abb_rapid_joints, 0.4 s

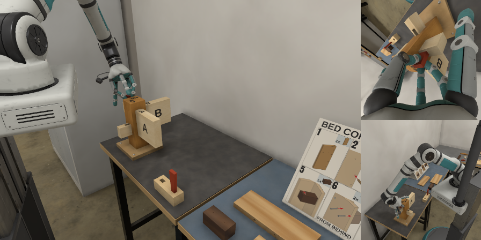R joints -65 51 92 -24 64 64, 345 394 1036, 16 -51 -84, 96 30 0, 8, tips 0 -12 146, 100 -32 140, 6 10 146, -7 10 145, -89 -29 145. Torso joints 889. Base. Camera 220 -682 1434, 29 85 -44, 94 -34 -4
MoveAbsJ [-65.0,50.9,91.9,-23.9,64.4,63.5], vmax, fine, tool0;
g_MoveTo 8.0;
Set_thumb [0.0,-12.1,145.9];
Set_index [100.0,-32.4,140.0];
Set_middle [6.2,9.9,145.9];
Set_ring [-6.9,10.0,145.4];
Set_little [-89.0,-28.8,144.7];
Set_torso [888.7];
Set_base [0.0,0.0,0.0];

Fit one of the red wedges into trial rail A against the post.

MoveAbsJ [-65.4,50.2,91.3,-23.4,65.7,63.2], vmax, fine, tool0;
g_MoveTo 11.1;
Set_thumb [0.0,-13.3,145.5];
Set_index [99.8,-32.3,140.4];
Set_middle [7.8,11.7,145.3];
Set_ring [-8.3,11.5,145.0];
Set_little [-90.0,-29.3,144.2];
Set_base [0.0,-0.1,0.0];
